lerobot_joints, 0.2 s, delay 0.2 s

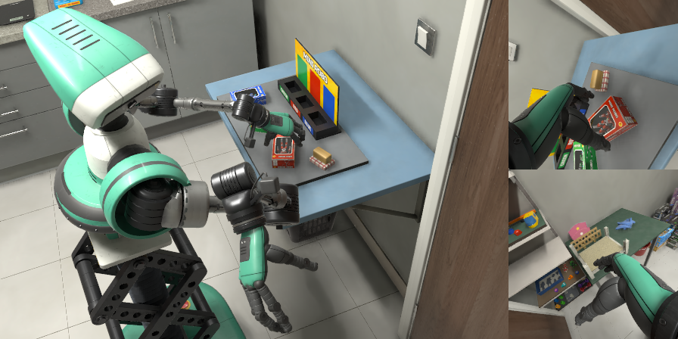R joints 73 12 43 133 106 102 -139, 181 -605 408, 52 -53 -66, -80 -57 -18, 96, tips 15 -12 123, 21 106 124, 4 106 125, -13 107 122, -28 104 102. L joints 51 32 -57 112 22 -84 22, 518 80 93, 19 32 -93, -86 50 -1, 91, tips 15 6 125, 21 -100 126, 4 -100 126, -13 -100 122, -27 -98 106. Torso joints 285. Base. Camera -55 -1046 1179, 28 67 -69, 89 -45 -8
{"right_j1.pos": 72.8, "right_j2.pos": 12.0, "right_j3.pos": 42.7, "right_j4.pos": 132.8, "right_j5.pos": 105.8, "right_j6.pos": 101.9, "right_j7.pos": -138.7, "right_grip.pos": 100, "right_thumb_x.pos": 14.9, "right_thumb_y.pos": -12.0, "right_thumb_z.pos": 123.1, "right_index_x.pos": 21.1, "right_index_y.pos": 105.6, "right_index_z.pos": 124.2, "right_middle_x.pos": 3.9, "right_middle_y.pos": 106.3, "right_middle_z.pos": 125.3, "right_ring_x.pos": -12.6, "right_ring_y.pos": 106.7, "right_ring_z.pos": 121.6, "right_little_x.pos": -28.1, "right_little_y.pos": 104.4, "right_little_z.pos": 102.2, "left_j1.pos": 51.0, "left_j2.pos": 32.1, "left_j3.pos": -56.7, "left_j4.pos": 111.6, "left_j5.pos": 21.7, "left_j6.pos": -83.7, "left_j7.pos": 22.2, "left_grip.pos": 95, "left_thumb_x.pos": 15.1, "left_thumb_y.pos": 6.4, "left_thumb_z.pos": 124.6, "left_index_x.pos": 21.5, "left_index_y.pos": -100.1, "left_index_z.pos": 126.0, "left_middle_x.pos": 4.0, "left_middle_y.pos": -99.7, "left_middle_z.pos": 125.6, "left_ring_x.pos": -12.8, "left_ring_y.pos": -100.3, "left_ring_z.pos": 121.9, "left_little_x.pos": -27.1, "left_little_y.pos": -97.7, "left_little_z.pos": 105.7, "t1.pos": 284.5, "forward.pos": 0.0, "left.pos": 0.0, "turn_left.pos": 0.0}

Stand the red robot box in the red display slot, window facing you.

{"right_j1.pos": 72.8, "right_j2.pos": 12.0, "right_j3.pos": 42.7, "right_j4.pos": 132.8, "right_j5.pos": 105.8, "right_j6.pos": 101.9, "right_j7.pos": -138.7, "right_grip.pos": 100, "right_thumb_x.pos": 14.9, "right_thumb_y.pos": -12.0, "right_thumb_z.pos": 123.1, "right_index_x.pos": 21.1, "right_index_y.pos": 105.6, "right_index_z.pos": 124.3, "right_middle_x.pos": 3.9, "right_middle_y.pos": 106.3, "right_middle_z.pos": 125.3, "right_ring_x.pos": -12.6, "right_ring_y.pos": 106.7, "right_ring_z.pos": 121.6, "right_little_x.pos": -28.1, "right_little_y.pos": 104.4, "right_little_z.pos": 102.2, "left_j1.pos": 50.8, "left_j2.pos": 32.1, "left_j3.pos": -57.2, "left_j4.pos": 111.3, "left_j5.pos": 21.4, "left_j6.pos": -83.6, "left_j7.pos": 21.9, "left_grip.pos": 95, "left_thumb_x.pos": 15.2, "left_thumb_y.pos": 6.3, "left_thumb_z.pos": 124.6, "left_index_x.pos": 21.4, "left_index_y.pos": -100.0, "left_index_z.pos": 126.0, "left_middle_x.pos": 4.1, "left_middle_y.pos": -99.0, "left_middle_z.pos": 125.5, "left_ring_x.pos": -12.7, "left_ring_y.pos": -100.8, "left_ring_z.pos": 121.9, "left_little_x.pos": -27.5, "left_little_y.pos": -99.5, "left_little_z.pos": 104.8, "t1.pos": 284.5, "forward.pos": 0.0, "left.pos": 0.0, "turn_left.pos": 0.0}
